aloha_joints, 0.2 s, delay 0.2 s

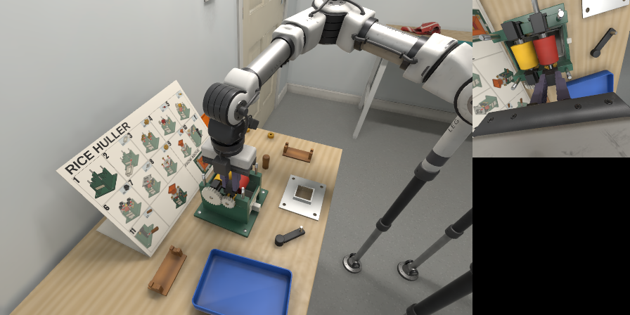R joints 45 100 -99 105 -82 79 -12, 730 55 154, 0 0 -100, -94 33 0, 17. Torso joints 652. Base. Camera 669 437 614, 8 -71 -69, -100 -9 -2
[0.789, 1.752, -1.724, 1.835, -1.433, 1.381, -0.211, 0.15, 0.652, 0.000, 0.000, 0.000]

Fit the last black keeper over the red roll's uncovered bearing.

[0.788, 1.748, -1.729, 1.835, -1.439, 1.377, -0.209, 0.00, 0.652, 0.000, 0.000, 0.000]
